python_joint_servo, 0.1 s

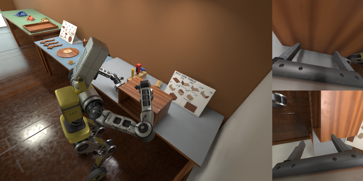R joints 120 64 -97 121 -83 91 -59, 405 -249 1038, 30 1 -96, 86 43 27, 85. L joints 63 57 -94 88 -30 35 -95, 477 153 787, 22 -84 -50, -97 -25 0, 108. Torso joints 352. Base. Camera -120 -736 1780, 48 58 -66, 82 -57 9
right.servo_j([2.092, 1.115, -1.689, 2.112, -1.443, 1.585, -1.028])
right.gripper.move(0.085)
left.servo_j([1.107, 0.986, -1.643, 1.531, -0.516, 0.616, -1.655])
left.gripper.move(0.108)
torso.move(0.352)
base.move(0.000, 0.000, 0.000)

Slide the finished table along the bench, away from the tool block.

left.servo_j([1.110, 0.967, -1.647, 1.527, -0.525, 0.600, -1.641])
